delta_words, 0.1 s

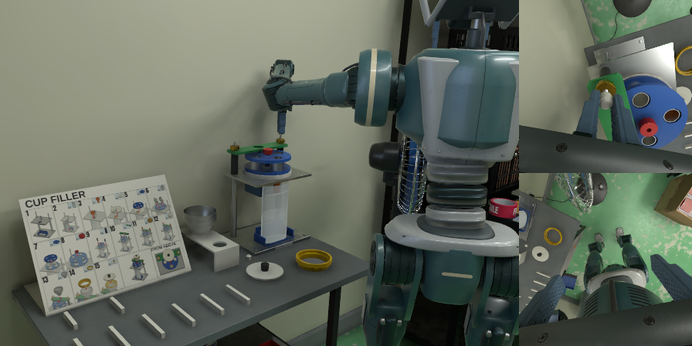R 534 32 1409, 0 100 0, 98 0 -18, 110. L 86 340 1756, 0 100 0, 16 0 -99, 16. Base. Camera 705, 1 27 96, 100 -3 0

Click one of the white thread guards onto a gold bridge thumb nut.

R right 0 L down 11 close 16 B500500500
